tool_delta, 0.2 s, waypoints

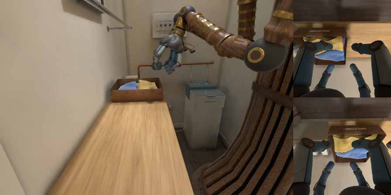R 90 149 1001, -41 91 1, -66 -29 -70, 83, tips 0 -51 179, 51 0 179, 0 51 179, -51 0 179. L 87 148 828, -41 91 1, 64 29 -71, 82, tips 0 51 179, 50 0 179, 0 -50 179, -50 0 179. Base. Camera 1202, -1 36 93, 100 3 0

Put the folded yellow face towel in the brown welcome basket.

R512490495496496500506t500497500i504500500m500504500r496500500 L499524495504496500505t500502500i502500500m500498500r498500500 B500500500
